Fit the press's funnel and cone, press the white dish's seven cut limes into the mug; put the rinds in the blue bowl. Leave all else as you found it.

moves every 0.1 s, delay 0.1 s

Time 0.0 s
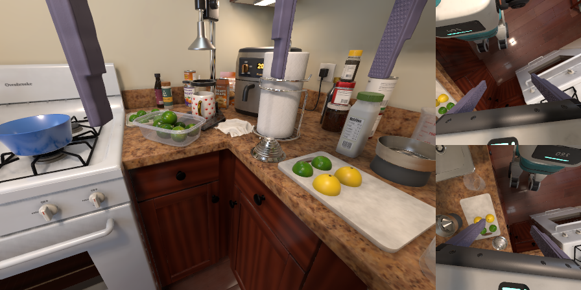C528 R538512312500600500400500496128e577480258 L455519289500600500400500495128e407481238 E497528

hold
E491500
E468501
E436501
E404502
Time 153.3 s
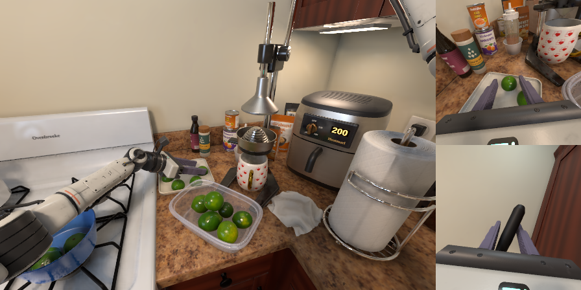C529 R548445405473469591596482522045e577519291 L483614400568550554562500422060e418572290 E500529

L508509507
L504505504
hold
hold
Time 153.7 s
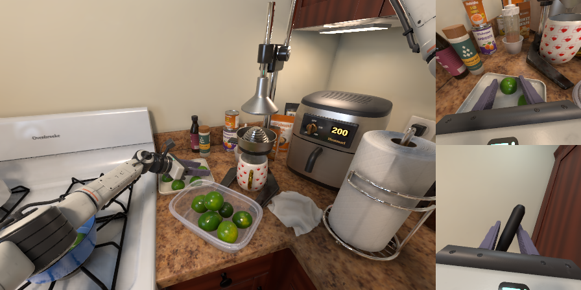C529 R548445405473469591596482522045e577519291 L486617403568550554562500422060e428572293 E500529

L500500500500500500497
hold
hold
hold
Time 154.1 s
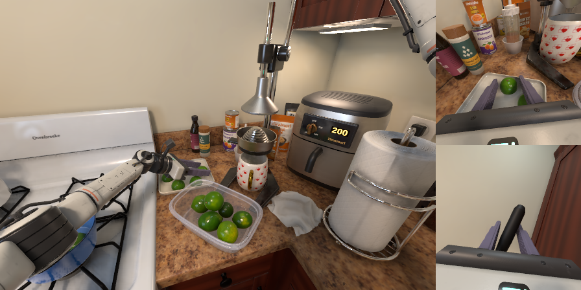C529 R548445405473469591596482523045e577519291 L486617403568550554562500422060e428572293 E500529

hold
L499500500500500500497
hold
L500500500500500500497
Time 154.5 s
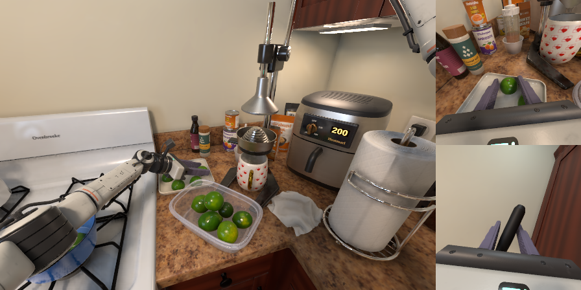C529 R548445405473469591596482523045e577519291 L486617403568550554562500422054e428572293 E500529

hold
L500500500500500500497
hold
L500500500500500500497
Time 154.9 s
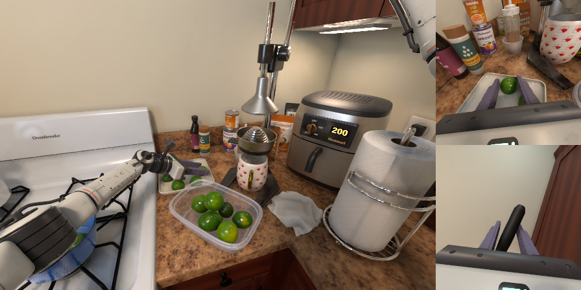C529 R548445405473469591596482522045e577519291 L486617403568550554562500422049e428572293 E500529

hold
hold
L500497500
L499485499
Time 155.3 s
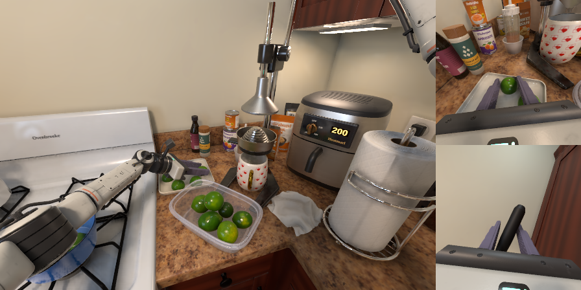C529 R548445405473469591596482522045e577519291 L486617402568550554562500422048e428572293 E500529

L498470496
L503459492500502499500
L510455487500503499500
L518455482501503499500
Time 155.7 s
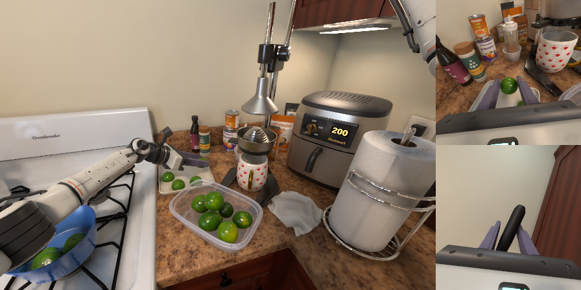C529 R548445405473469591596482523045e577519291 L487603400569549553561500421048e420568292 E500529

L522457477501504498500
L523459474501504498500
L523460472501504498500
L522459472501504498500
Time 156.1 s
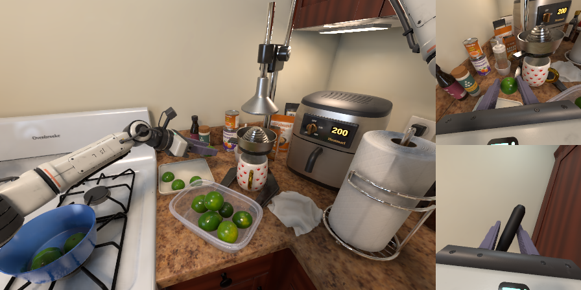C529 R548445405473469591596482523045e577519291 L496584390572547551557500418048e411561291 E500529

L521459473501505498500
L522458474501505497500
L524458477502505497500
L531462485502506497500
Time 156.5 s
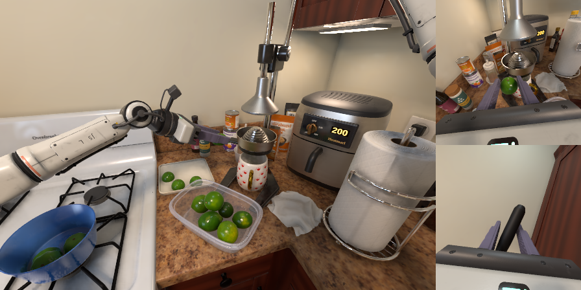C529 R548445405473469591596482523045e577519291 L507564377577543546551500414048e407551290 E500529

L537470494502507496500
L539484506501505497500
L537496515
L534502517
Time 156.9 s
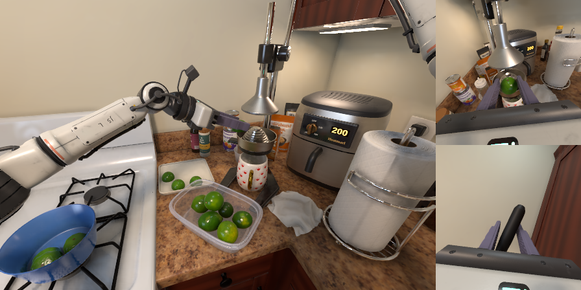C529 R548445405473469591596482522045e577519291 L522556377582540541545499411048e416549294 E500529

L530503516
L523503512
L516503509
L508502505
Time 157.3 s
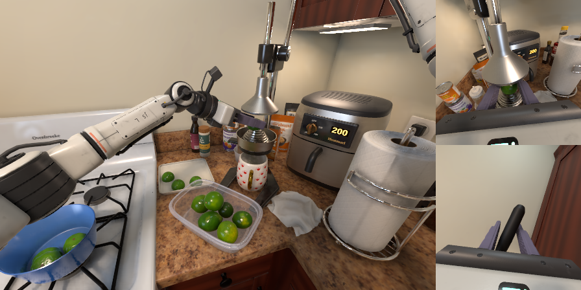C529 R548445405473469591596482522045e577519291 L534557383582540541545499411048e433548297 E500529

hold
hold
hold
hold
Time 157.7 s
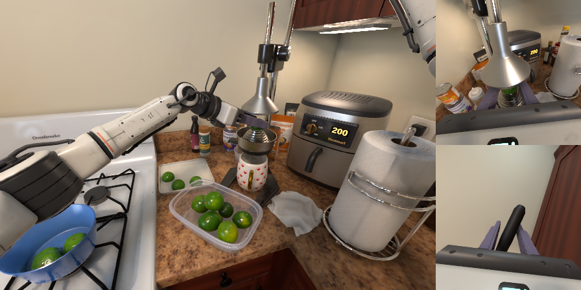C529 R548445405473469591596482523045e577519291 L535557384582539541545500411048e436548298 E500529

L500500500500500500516
hold
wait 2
L494499498
L484498493
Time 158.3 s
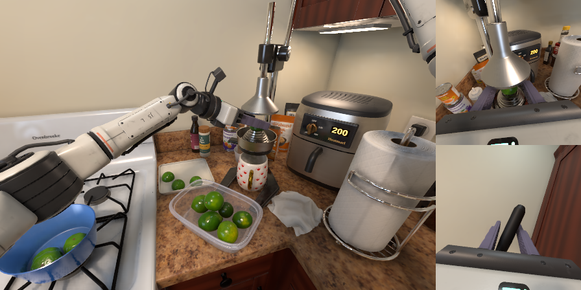C529 R548445405473469591596482523045e577519291 L535557384582539541545500411064e435548298 E500529

L473498487
L467499483
L467501482
L471502484
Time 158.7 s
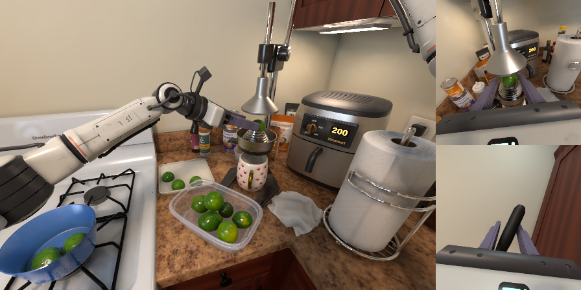C529 R548445405473469591596482523045e577519291 L524556379582539542546500411064e422549296 E500529

L480502490
L492500496
hold
hold
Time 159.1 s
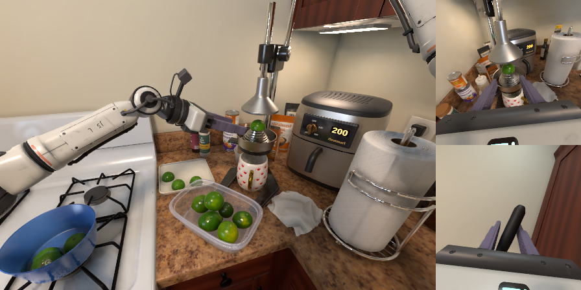C529 R548445405473469591596482523045e577519291 L516557375582539542546500411064e412551293 E500529

L500500500
R495499493500500498500
R486499482500500493500
R479500471500500489500
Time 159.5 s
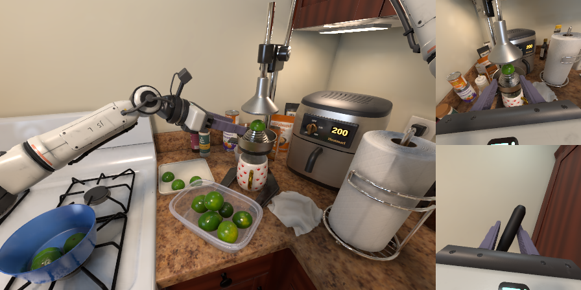C529 R548445404472470591595481523045e578519291 L516557374582539541545500411064e412551292 E500529

R471502461500500486500
R467506457501500484500
R466511456501499483500
R466516458501499483500
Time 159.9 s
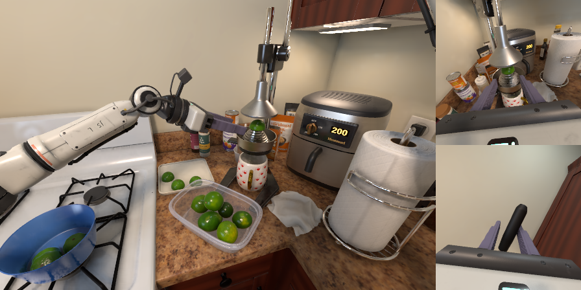C529 R537446389468475591590462521046e585523290 L516557375582539541545500411064e412551293 E500529

R467521460502499482500
R469525462502498481500
R471529465502498481500 L499500500
R473532469503498481500
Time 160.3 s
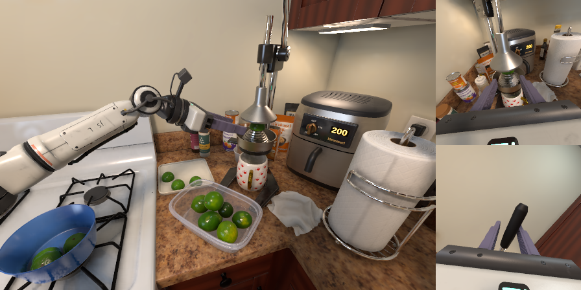C529 R525454371462481590577440520046e592526288 L516557375582539541545500411064e412551293 E500529

R475534472503498481500
R477536474503498481500
R479537477504498481500
R482538480504498482500
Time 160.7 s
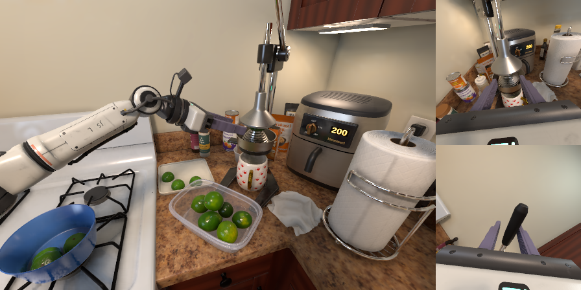C529 R516467357456487589558421517046e598528286 L516557374582539541545500411064e412551293 E500529

R484540482504497482500
R486541484504497481500
R488541487504497481500
R490542489505497482500
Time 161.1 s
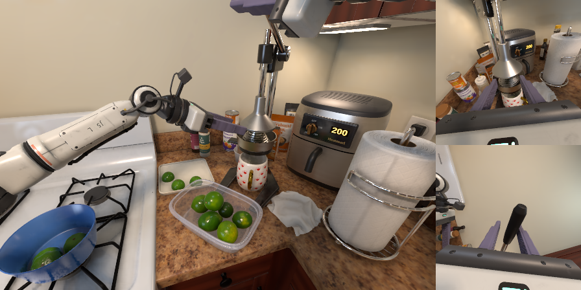C529 R510483348451493587535407512045e604532283 L516557374582539541545500411064e412551293 E500529

R492543491505497482500
R494543493505497483500
R496541495505497484500e512509491
R498537498505497485500e512506490
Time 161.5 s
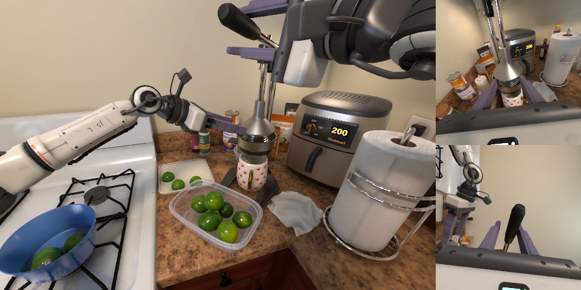C529 R508500344446498584510401504045e609537280 L516557374582539541545500411064e412551293 E500529

R498537498503497487500
R499539499502497488500
R500539501502497487500
R501537502503498487506
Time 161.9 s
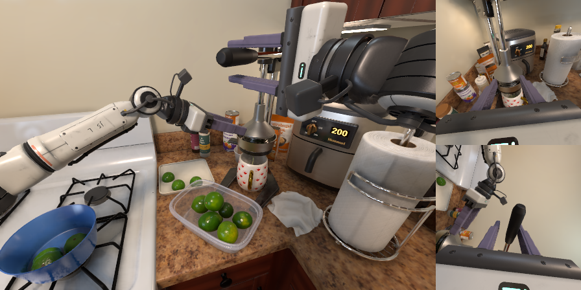C529 R508511343443501582492400496048e614540277 L516557374582539541545500411064e412551293 E500529

R501534503503498489500
R501530503501498491500
R500531502
R500531502497499495490
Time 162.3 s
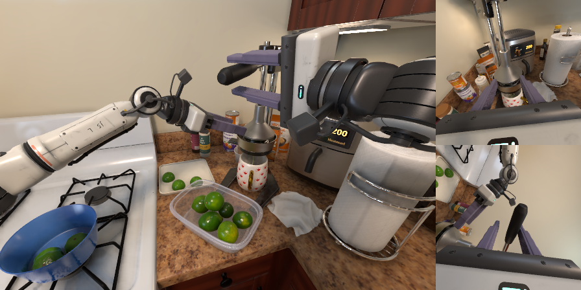C529 R509516344442501581481403488052e617542275 L516557375582539542545500411064e412551293 E500529

R500531502496499495493
R500532502
hold
hold
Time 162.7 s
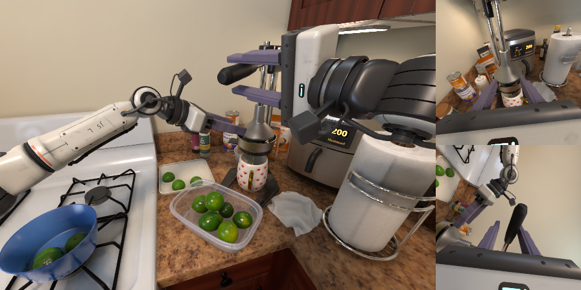C529 R509515344442502581480403488049e617542275 L516557375582539542545500411064e412551293 E500529

hold
hold
hold
hold
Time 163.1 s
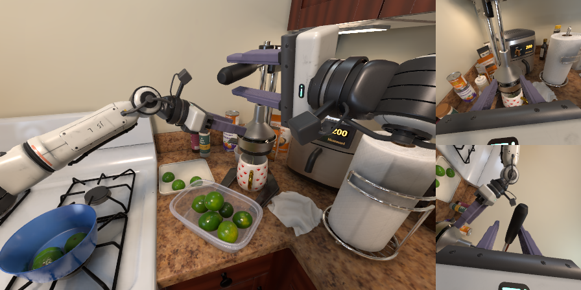C529 R509516344442502581480403488052e617542275 L516557375582539542545500411064e412551293 E500529

hold
hold
hold
hold
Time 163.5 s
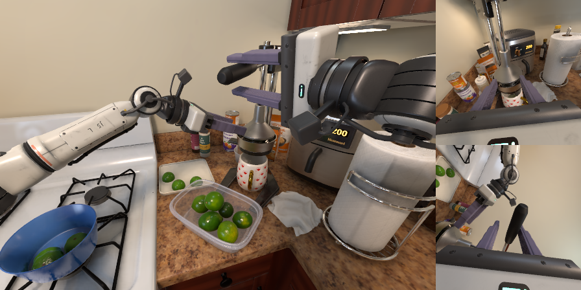C529 R509516344442502581480403488052e617542275 L516557375582539542545500411064e412551293 E500529

hold
hold
R499521501495500500500
R498510500493501505500
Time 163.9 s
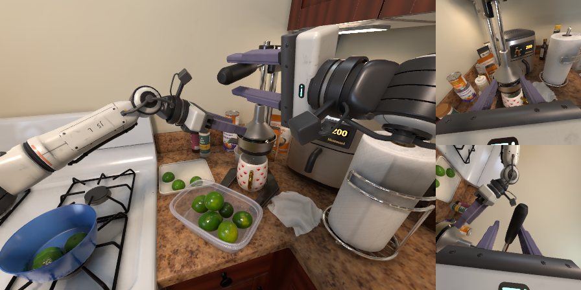C529 R509516344442502581480403488052e617542275 L516557375582539542545500411064e412551293 E500529

R497495500492502510500
R497478500492503513500
R498464503494504515500e488487510
R500460505494504516500
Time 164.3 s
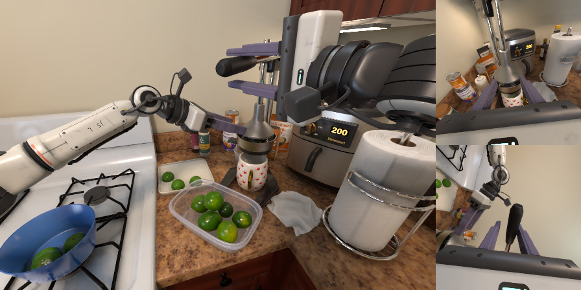C529 R507511343444503583495400500045e613540278 L516557374582539541545500411064e412551293 E500529

R502460507494503517500
R503461510494503517500
R505461512494502517500
R507462515494502517500
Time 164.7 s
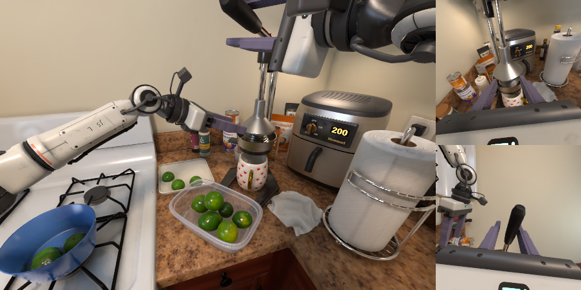C529 R508493346449497586520402509045e606534282 L516556374582539542545500411064e412550293 E500529

R509463517495502517500
R511464519495502518500
R513465522495502518500
R514465524495502518500
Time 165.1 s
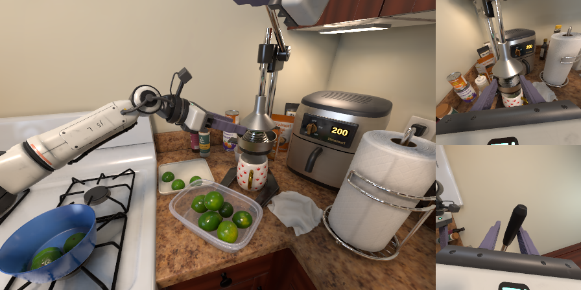C529 R512476352453491588545412516045e601530285 L516557374582539542545500411064e412550293 E500529

R516467527496502518500
R518468529497501518500e489493504
R521470532497501518500
R523472534497501518500
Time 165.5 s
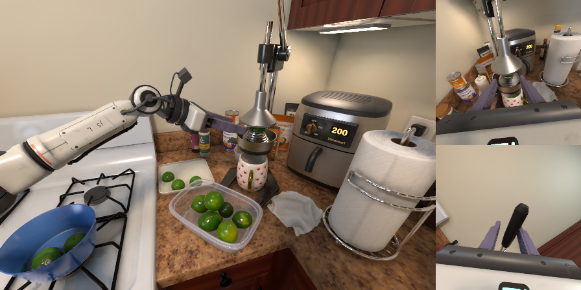C529 R519461364458486589567429520045e595527287 L516557374582539542545500411064e412550293 E500529

R525475537497501519500
R527477540498501519500
R528481542499501518500
R529485542499501517500 L502501501
